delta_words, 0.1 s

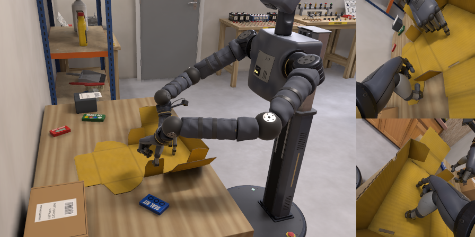R -6 762 1249, -1 100 -1, 29 0 -96, 56, tips 15 -1 124, 15 95 125, 6 43 74, -10 41 66, -22 39 59. L -82 707 1044, -22 97 -13, 50 0 -87, 21, tips 16 -21 106, 17 -71 108, 6 -44 74, -10 -40 66, -21 -39 60. Base. Camera 778, 2 45 90, 100 -4 0

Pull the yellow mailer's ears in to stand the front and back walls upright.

R left 1 down 18 away 3 tipaway 0 close 3t501505501i500502499m500500500r500500500l500500500 L left 3 down 19 near 1 tipaway 0 close 6t500497500i501505500m500500500r500500500l500500501 B500500500
